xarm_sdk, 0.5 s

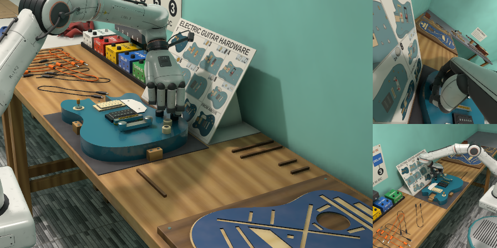R 652 171 857, 2 -3 -100, -17 -99 3, 0, tips 24 57 149, 28 73 151, 9 61 101, -14 57 90, -30 56 81. Base. Camera 2 -1236 1520, 40 82 -41, 90 -43 2
arm.set_servo_cartesian([651.5, 171.2, 857.4, 178.6, -1.3, -9.5])
arm.set_gripper_position(0)
arm.move_thumb(24.0, 56.9, 149.4)
arm.move_index(28.4, 73.2, 150.6)
arm.move_middle(9.1, 61.0, 100.6)
arm.move_ring(-13.9, 57.2, 89.6)
arm.move_little(-29.9, 56.1, 80.8)
base.move(0.0, 0.0, 0.0)

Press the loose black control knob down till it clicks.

arm.set_servo_cartesian([648.7, 167.5, 838.2, 178.2, -0.2, -9.5])
arm.move_thumb(26.0, 64.0, 149.1)
arm.move_index(27.6, 70.6, 151.3)
arm.move_middle(9.2, 61.3, 91.9)
arm.move_ring(-13.8, 58.5, 81.9)
arm.move_little(-29.9, 57.8, 75.4)
base.move(0.0, 0.1, 0.0)
